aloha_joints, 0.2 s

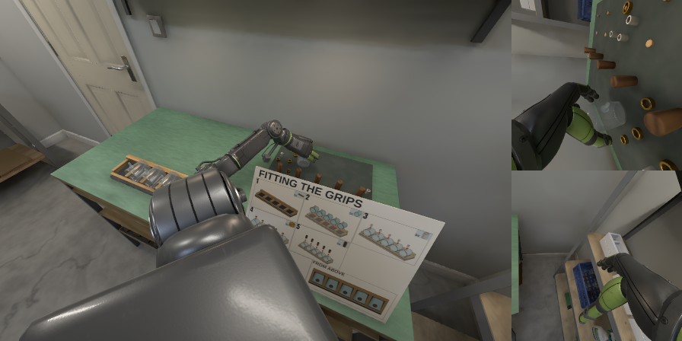R joints 123 40 -80 88 -93 97 -132, 506 -189 505, 0 0 -100, 100 0 0, 96, tips 15 -12 123, 21 106 124, 4 106 125, -13 107 122, -28 104 102. L joints 4 47 19 77 80 -58 -103, 498 553 72, 57 34 -74, -52 85 -1, 81, tips 15 1 124, 24 -94 126, 6 -95 126, -10 -41 66, -21 -39 59. Torso joints 446. Base. Head 66 46. Camera 55 75 616, 28 63 -72, 91 -41 0
[0.076, 0.828, 0.330, 1.351, 1.397, -1.016, -1.805, 0.84, 0.015, 0.001, 0.124, 0.024, -0.094, 0.126, 0.006, -0.095, 0.126, -0.010, -0.041, 0.066, -0.021, -0.039, 0.059, 2.148, 0.696, -1.402, 1.536, -1.627, 1.694, -2.308, 1.00, 0.015, -0.012, 0.123, 0.021, 0.106, 0.124, 0.004, 0.106, 0.125, -0.013, 0.107, 0.122, -0.028, 0.104, 0.102, 0.446, 0.000, 0.000, 0.000, 1.152, 0.804]

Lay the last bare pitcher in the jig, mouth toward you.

[0.076, 0.822, 0.328, 1.341, 1.398, -1.010, -1.818, 0.84, 0.015, 0.001, 0.124, 0.024, -0.094, 0.126, 0.006, -0.094, 0.126, -0.010, -0.041, 0.065, -0.021, -0.039, 0.059, 2.148, 0.696, -1.402, 1.537, -1.627, 1.694, -2.308, 1.00, 0.015, -0.012, 0.123, 0.021, 0.106, 0.124, 0.004, 0.106, 0.125, -0.013, 0.107, 0.122, -0.028, 0.104, 0.102, 0.446, 0.000, 0.000, 0.000, 1.150, 0.803]
